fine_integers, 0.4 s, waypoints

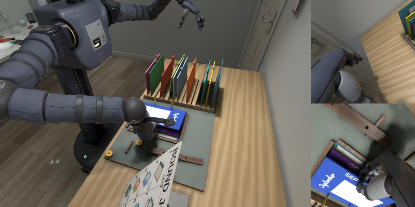R 486 -271 63, 4 90 -44, -2 -43 -90, 5, tips 15 37 124, 20 57 125, 7 57 126, -9 40 60, -20 35 60. L 514 325 249, 0 0 -100, -100 0 0, 96, tips 15 12 123, 21 -106 124, 4 -106 125, -12 -107 122, -28 -104 102. Base. Camera 634 -723 578, -23 72 -65, 96 29 -2
48587,-27051,6296,-20206,494,-316,535,1478,3669,12420,1985,5667,12519,690,5743,12563,-931,4045,5951,-1982,3502,6028,51379,32459,24923,22218,-22208,-10,9600,1511,1204,12307,2108,-10568,12423,401,-10621,12529,-1250,-10690,12154,-2809,-10439,10221,0,0,0

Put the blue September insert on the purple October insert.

48495,-28465,4985,-21250,555,-261,582,1503,3727,12418,2199,5804,12517,691,5745,12553,-1031,3973,6526,-2010,3617,6178,51403,32442,24969,22215,-22207,-2,9600,1511,1204,12307,2108,-10568,12423,401,-10621,12530,-1250,-10690,12154,-2809,-10439,10221,-1,0,-2
